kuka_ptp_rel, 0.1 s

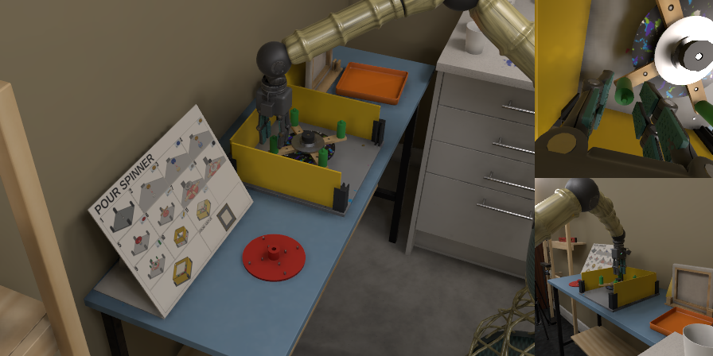R joints 129 8 39 74 -37 -69 -51, 873 -12 105, 0 0 -100, -100 4 0, 38. Torso joints 461. Base. Camera 331 1327 1173, 30 -71 -64, -92 -38 -1

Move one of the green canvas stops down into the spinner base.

PTP_REL {A1 -0.11, A2 -0.02, A3 -0.06, A4 0.00, A5 -0.02, A6 0.13, A7 -0.01}
